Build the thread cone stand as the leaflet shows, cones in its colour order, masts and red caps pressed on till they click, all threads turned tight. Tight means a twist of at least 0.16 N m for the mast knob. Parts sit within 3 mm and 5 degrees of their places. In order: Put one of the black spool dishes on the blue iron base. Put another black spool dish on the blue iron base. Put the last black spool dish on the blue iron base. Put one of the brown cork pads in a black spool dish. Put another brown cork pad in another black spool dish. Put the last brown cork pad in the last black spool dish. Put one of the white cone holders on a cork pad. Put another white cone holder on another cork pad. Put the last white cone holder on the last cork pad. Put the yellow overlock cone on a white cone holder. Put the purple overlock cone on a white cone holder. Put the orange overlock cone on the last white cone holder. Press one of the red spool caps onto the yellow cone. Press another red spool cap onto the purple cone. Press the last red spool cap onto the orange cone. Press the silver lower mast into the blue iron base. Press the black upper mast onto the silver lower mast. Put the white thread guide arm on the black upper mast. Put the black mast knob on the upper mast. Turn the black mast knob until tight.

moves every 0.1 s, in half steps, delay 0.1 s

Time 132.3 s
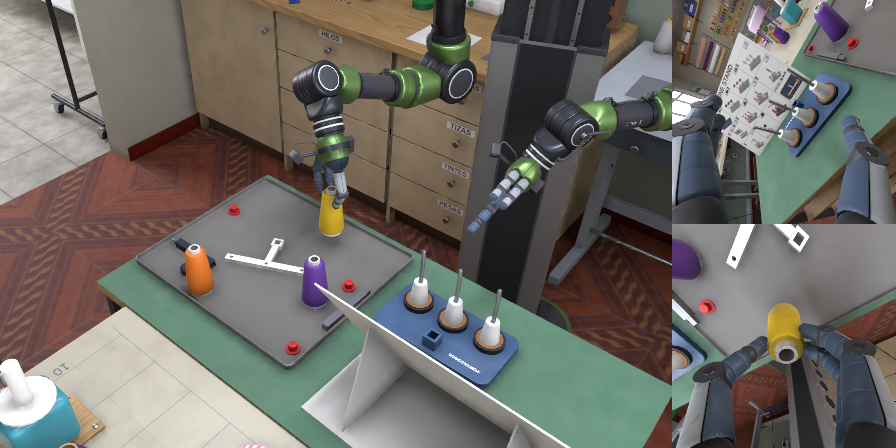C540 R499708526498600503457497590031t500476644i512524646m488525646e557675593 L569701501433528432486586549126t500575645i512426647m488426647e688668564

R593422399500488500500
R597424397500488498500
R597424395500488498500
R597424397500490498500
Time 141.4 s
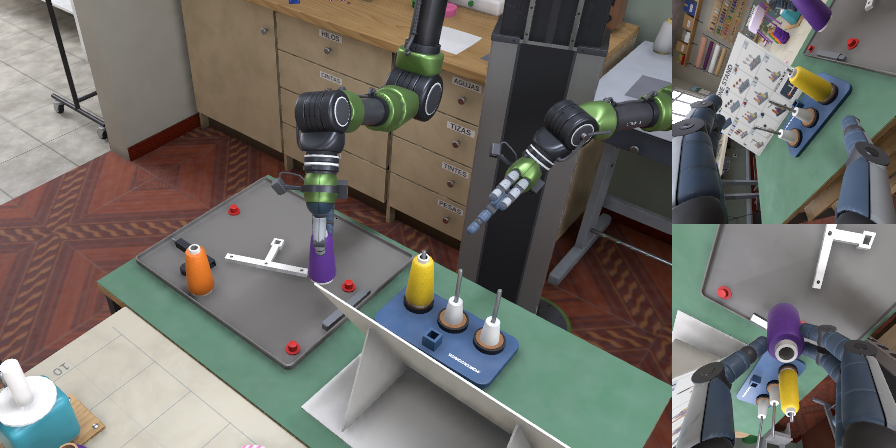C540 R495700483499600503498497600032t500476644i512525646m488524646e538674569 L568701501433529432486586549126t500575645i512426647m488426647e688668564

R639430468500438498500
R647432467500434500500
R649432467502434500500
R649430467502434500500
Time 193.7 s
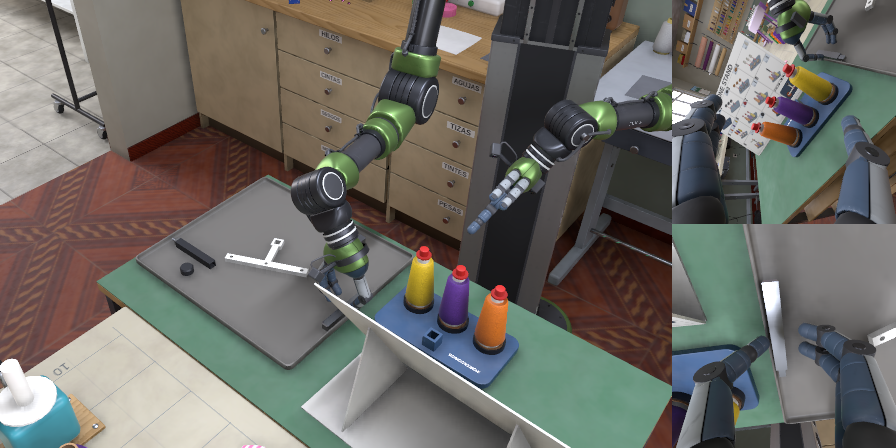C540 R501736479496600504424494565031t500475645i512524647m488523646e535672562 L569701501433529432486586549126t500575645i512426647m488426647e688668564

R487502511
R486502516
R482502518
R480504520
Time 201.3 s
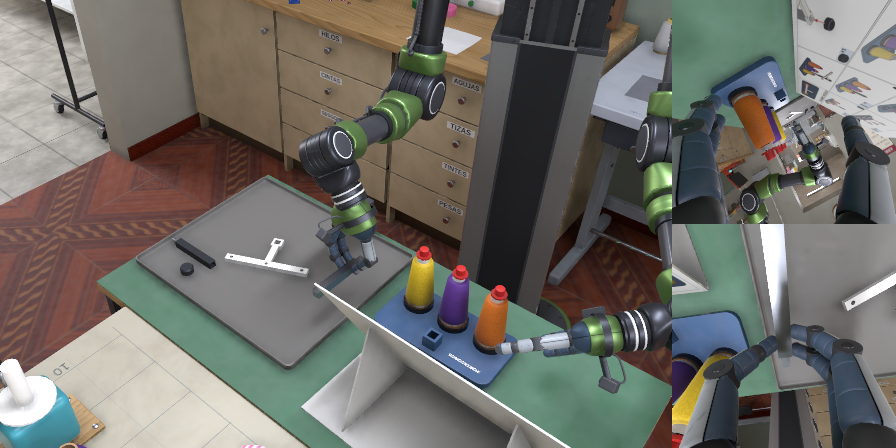C540 R505717488497600503426496567010t500486644i512513646m488513646e539674571 L576714432429562533431447450126t500575645i512426647m488426647e644663504

R561424469492524463500
R593434453490536443500
R614440443488546427500
R622442438490554415500
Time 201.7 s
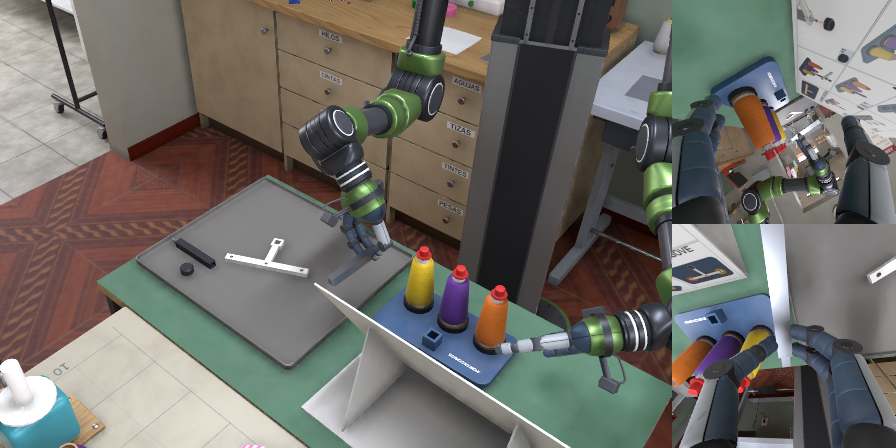C540 R518706481523597496440517578010t500486644i512513646m488513646e539674570 L576714432429562533431447450126t500575645i512426647m488426647e644663504

R620444438493560404500
R606452440499562400500
R590462444504562395500
R569478448508562394500
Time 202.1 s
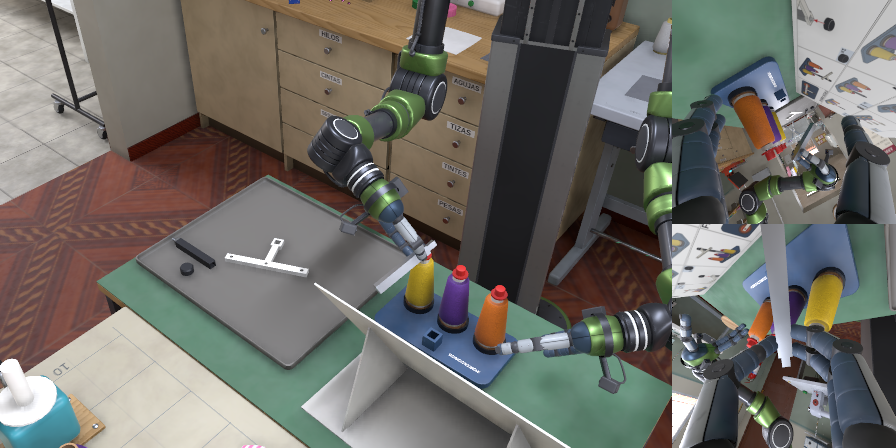C540 R538697470566572479485540590010t500486644i512513646m488513646e541675573 L576714432429562533431447450126t500575645i512426647m488426647e644663504

R547494450512562394500
R523514455516560394500
R503532457518558395500t500526486i500477489
R488554465520552405500
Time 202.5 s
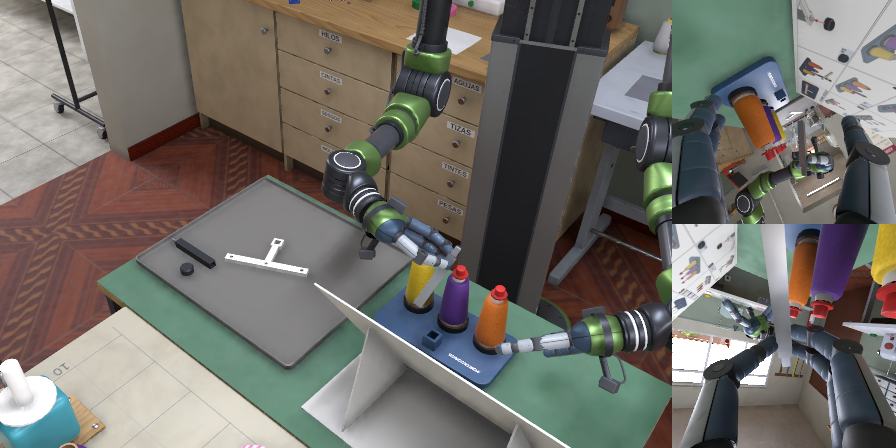C540 R544697460586522454542522588010t500486644i512513646m488513646e544675577 L576714432429562533431447450126t500575645i512426647m488426647e644663504

R481568472517544422500
R482566484512532448500
R487552491507520471500
R494530499
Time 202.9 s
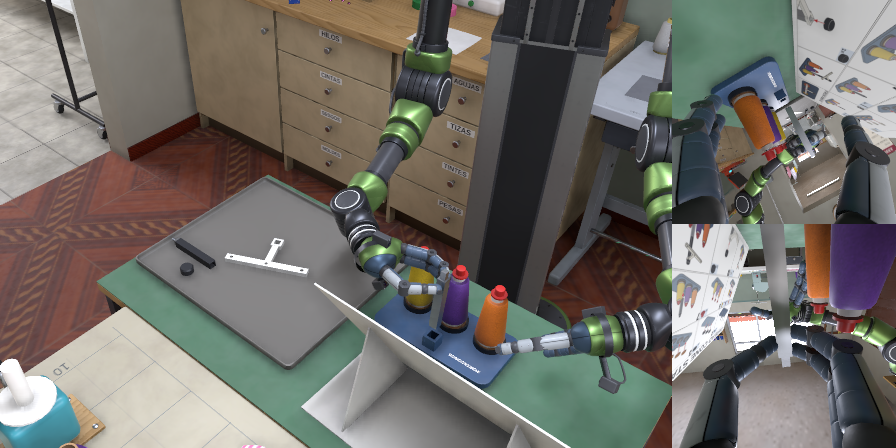C540 R541706457580500440560501580010t500486644i512513646m488513646e544675576 L576714432429562533431447450126t500575645i512426647m488426647e644663504

hold
hold
hold
hold
hold
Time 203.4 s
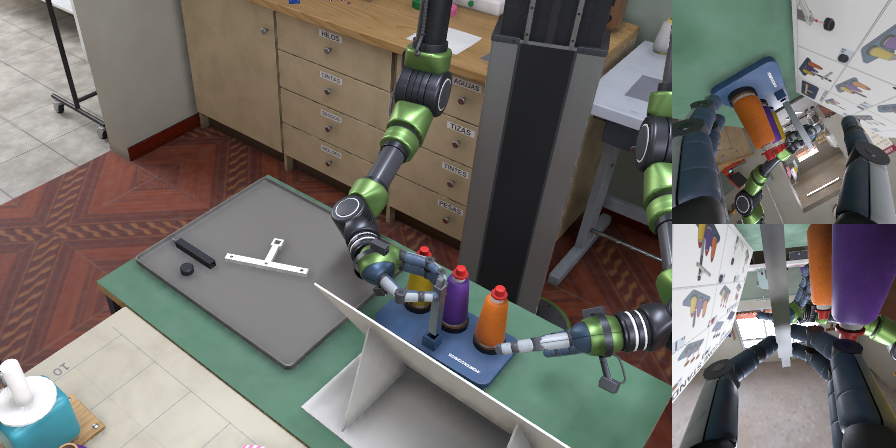C540 R541708457580500440560500580010t500486644i512513646m488513646e544675576 L576714432429562533431447450126t500575645i512426647m488426647e644663504

R500500502500498500500
R500502504
R500506504500496500500
R500510504
R500514504
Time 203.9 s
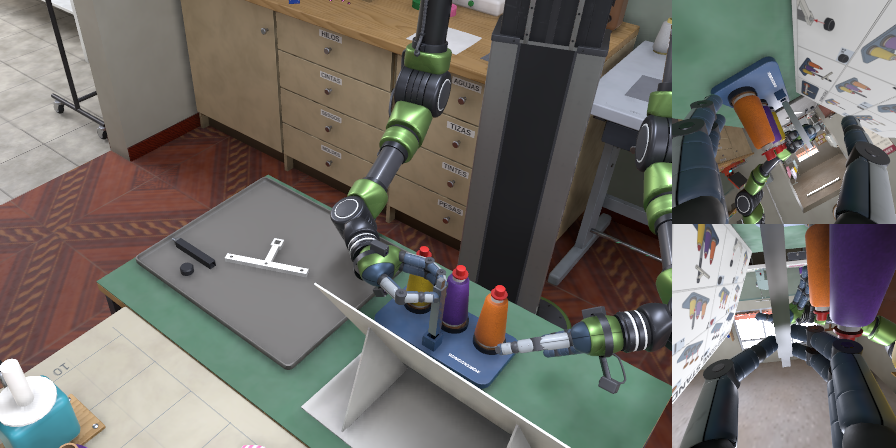C540 R541709457581500441559500581010t500486644i512513646m488513646e543675575 L576714432429562533431447450126t500575645i512426647m488426647e644663504

R500520504
R500524502500496502500
R500528500500492502500
R500530500500490500500
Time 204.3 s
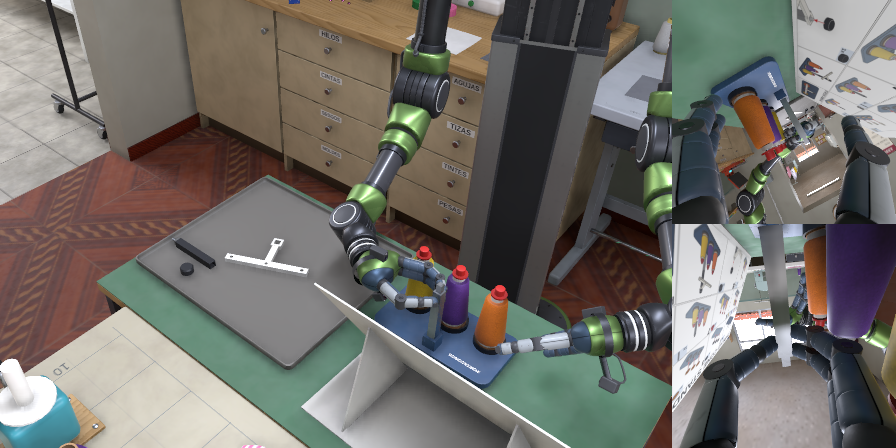C540 R541713457582500443557500582009t500486644i512513646m488513646e542675573 L576714432429562533431447450126t500575645i512426647m488426647e644663504

R500530500500488500500
R500526500
R500524502
R502520504
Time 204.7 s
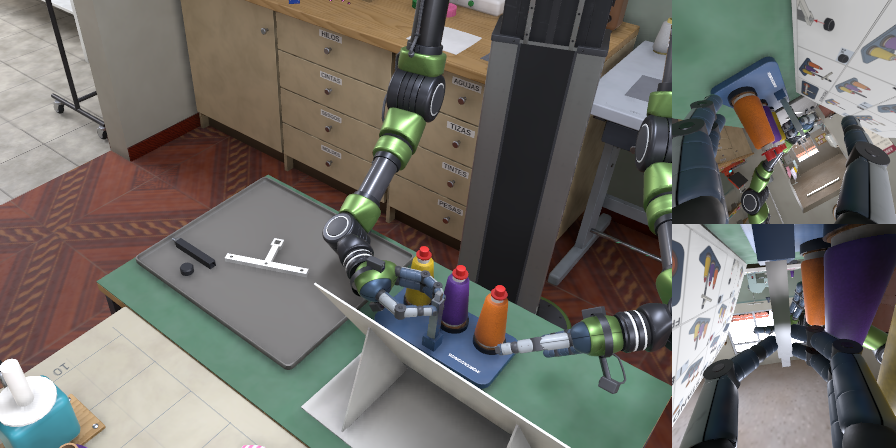C540 R540716457585500447553501585009t500486644i512513646m488513646e539673568 L576714432429562533431447450126t500575645i512426647m488426647e644663504

R502522504
Rt500527485i500478490m500476489
hold
hold
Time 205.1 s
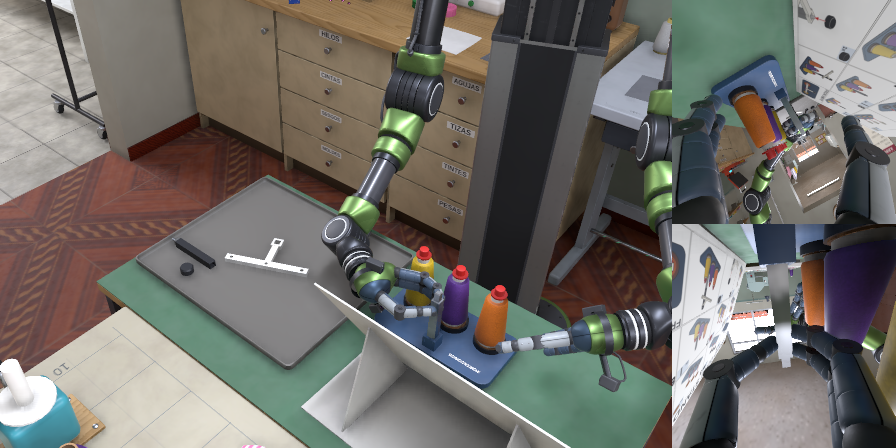C540 R540717457585499447553501585009t500487644i512513646m488513646e538673566 L576714432429562533431447450126t500575645i512426647m488426647e644663503

hold
L500500500
hold
R504516504
R504514504
R504508504
R504502504
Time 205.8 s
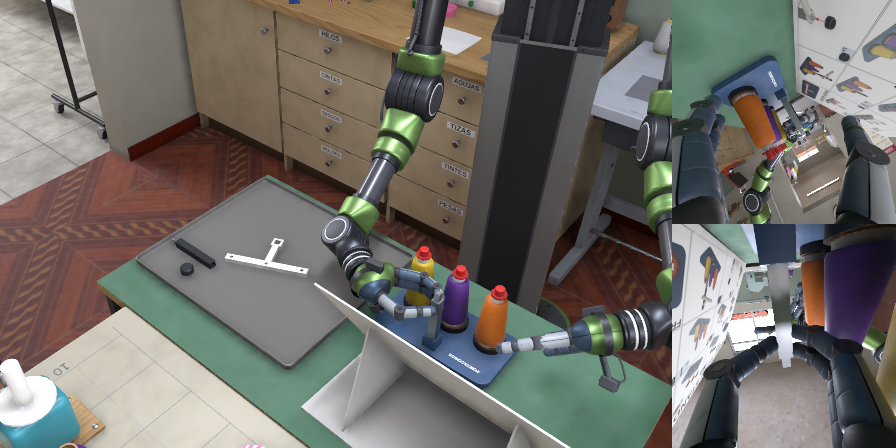C540 R540717457585499447553501585009t500487643i512513646m488513646e538673566 L576714432429562533431447450126t500575645i512426647m488426647e644663503

R504498504
R504496504
R504494502
hold
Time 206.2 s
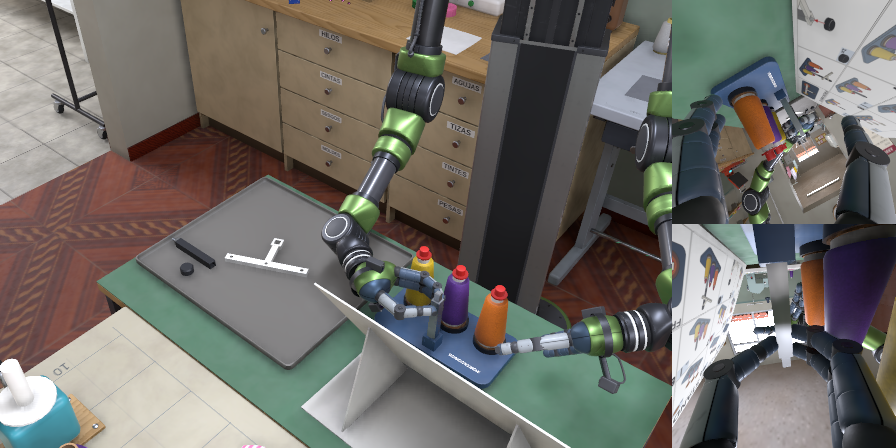C540 R540716457585500447553500585009t500487644i512513646m488513646e539674568 L576714432429562533431447450126t500575645i512426647m488426647e644664504

hold
hold
Rt500514494i500488496m500487495 L502486502
R504494502t500501500i500499500m500499500 L502472502
R504492502t500499500i500501500m500501500 L502444502
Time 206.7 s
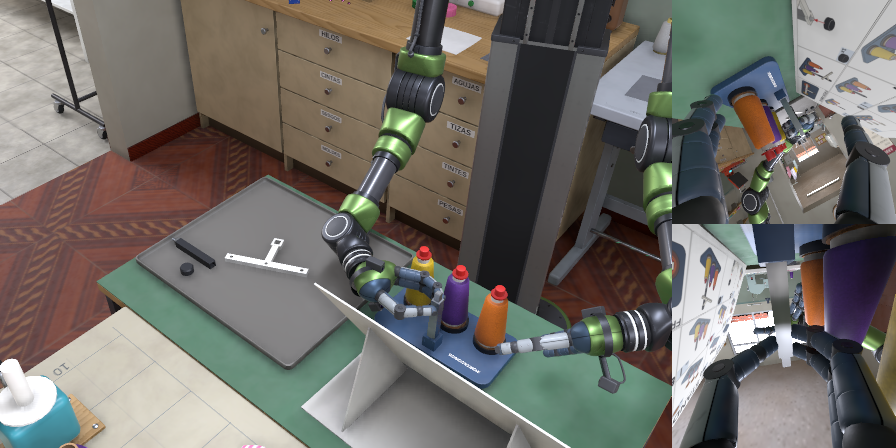C540 R540716457585500447553500585010t500486644i512514646m488513646e539674568 L576713432429562533431447450126t500575645i512426647m488426647e644664504

R504490502t500498500i500503500m500503500 L502420504
R504478502t500497500i500504500m500504500 L500398502
R502464502t500492500i500508500m500509500 L500392502
R500432502t500490501 L500406504
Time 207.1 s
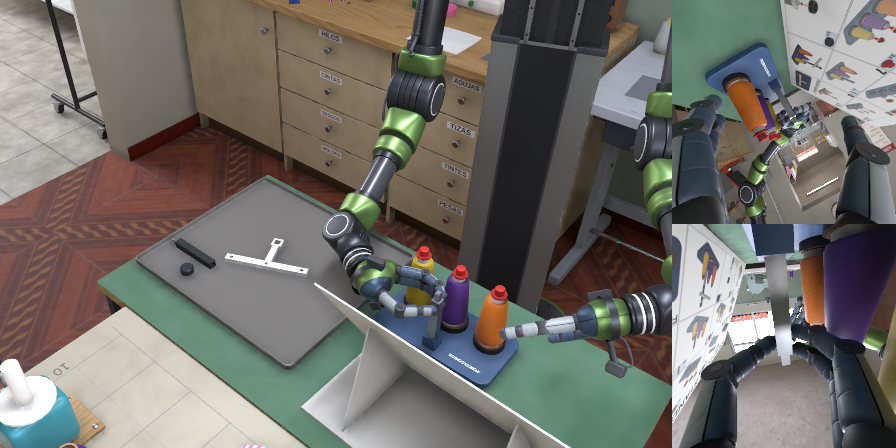C540 R541713457585500447553500585020t500481644i512518647m488518647e540674570 L576698432429562533431447450126t500575645i512426647m488426647e645665507

R500402502498500502500 L500430504
R500382502495500513500t500497501i500503500 L500458502
R498376502491500527500
R496382500485500544500
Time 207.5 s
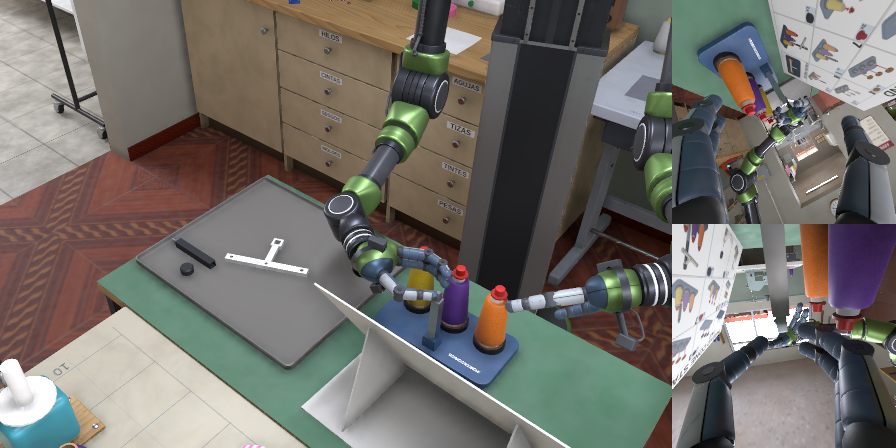C540 R541699457585503447553503585032t500474645i512523647m488524647e543675576 L576690432429562533431447450126t500575645i512426647m488426647e645666507

R492388499480500555500
R488392497479500561500
R486396498479498561500
R486410498481498550500
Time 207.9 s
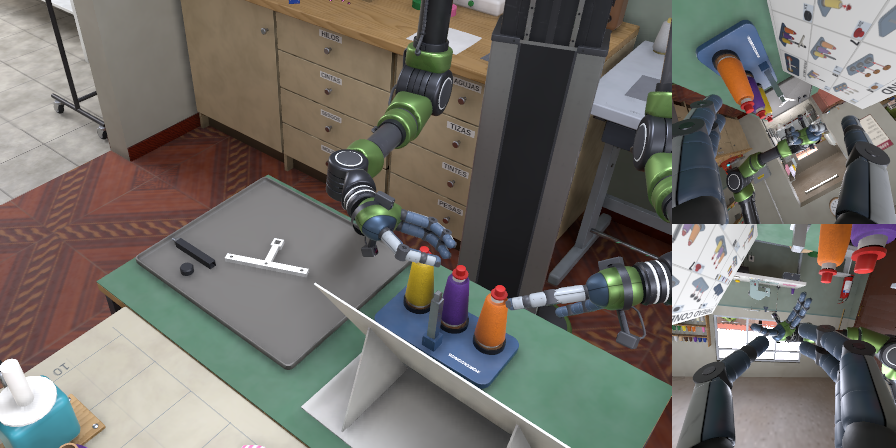C540 R539682457581523446548527583032t500475645i512524647m488524647e544675578 L576689432429562533431447450126t500575645i512426647m488426647e645665507

R490432499486500538500
R494460499492500521500
R498480500
hold
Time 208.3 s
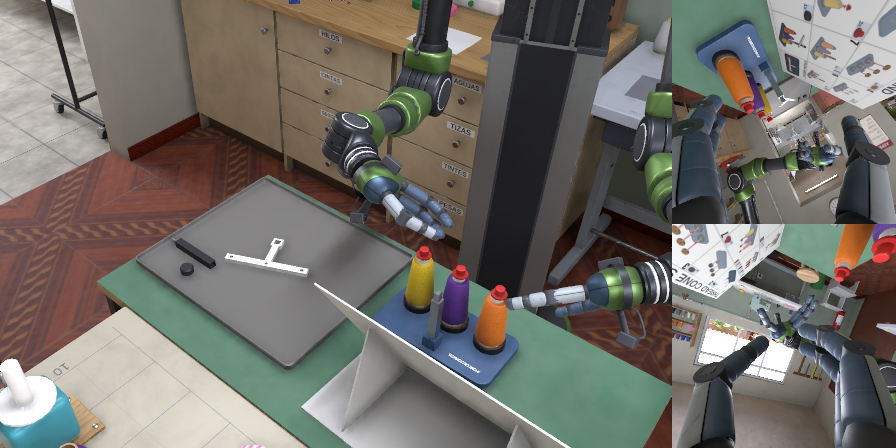C540 R537671456575536444541542581032t500475645i512524647m488524647e544675576 L576689432429562533431447450126t500575645i512426647m488426647e645665507

hold
hold
hold
R500508502e500508498 L500506504e500508498
R500522502e500524498 L500522504e500522498
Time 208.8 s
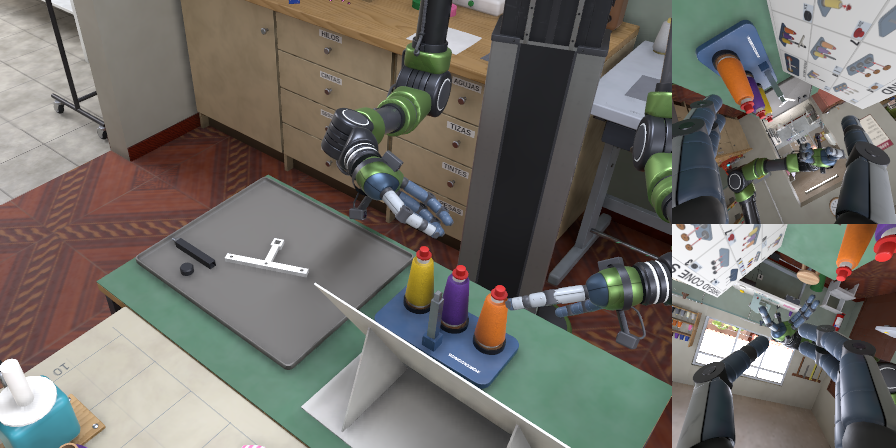C540 R537672456575536444540543581032t500475645i512524647m488524647e544675576 L576690432429562533431447450126t500575645i512426647m488426647e645666507

R500542502e500540498 L500542502e500538498
R500558502e500550500 L500558502e500548496
R500562502e500554500 L500560500e500552496
R500560502e500554500 L500558502e500554496
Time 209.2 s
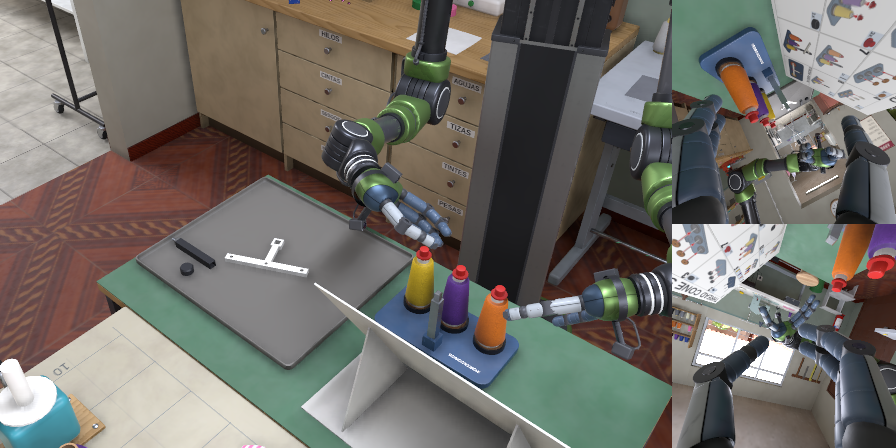C540 R537679456575536444540543581032t500475645i512524647m488524647e544682577 L576698432429562533431447450126t500575645i512426647m488426647e645673507

R500554502e500554498 L502554502e500554496
R500554504e500554498 L502554504e500554498
R500554504e500554498 L502554502e500554498
R500546502e498554496 L500546502e500554496
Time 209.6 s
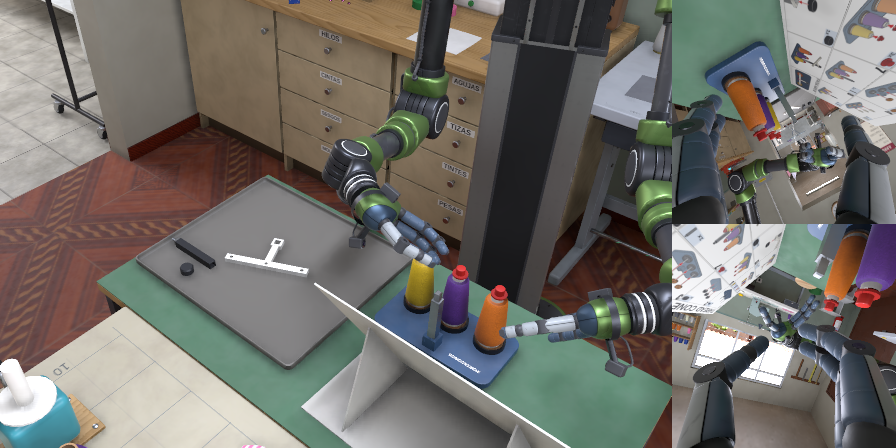C540 R537690456575536444540543581032t500475645i512524647m488524647e544691577 L576708432429562533431447450126t500575645i512426647m488426647e645682507

R500530502e497544494 L500530502e500542496
hold
hold
hold
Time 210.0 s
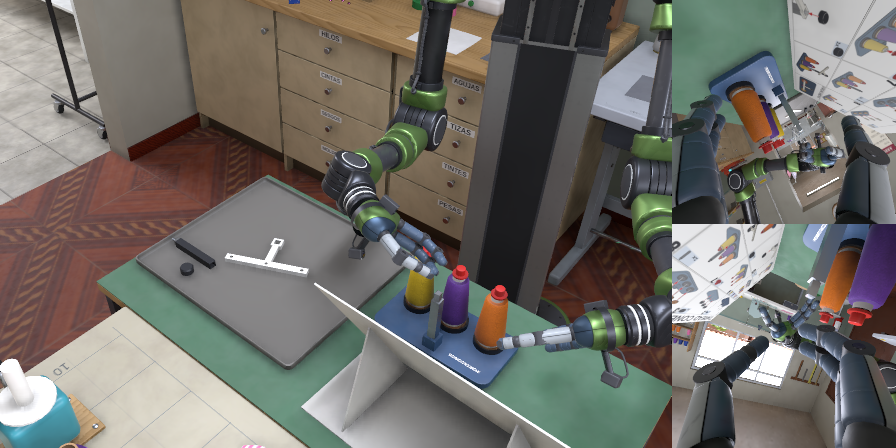C540 R537693456575536444540543581032t500475645i512524647m488524647e543697576 L576711432429562533431447450126t500575645i512426647m488426647e645687507

hold
hold
hold
R489498507500500502500
R471500511501502506500
